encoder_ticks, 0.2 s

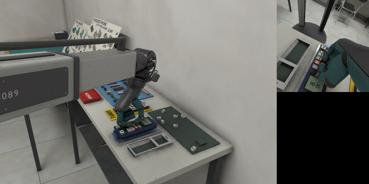R joints -13 81 214 1 -110 -144, 630 105 34, 10 -32 -94, -94 28 -20, 0, tips 18 34 104, 18 60 105, 6 36 86, -9 31 78, -18 32 70. Torso joints 698. Base. Camera 176 -379 479, 63 64 -43, 72 -70 1
1904,2971,214,2065,792,414,0,18,34,104,18,60,105,6,36,86,-9,31,78,-18,32,70,698,0,0,2048

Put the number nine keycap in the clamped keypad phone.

1907,2978,214,2067,788,416,0,18,34,104,18,61,105,6,36,86,-9,31,78,-18,32,70,698,0,0,2048
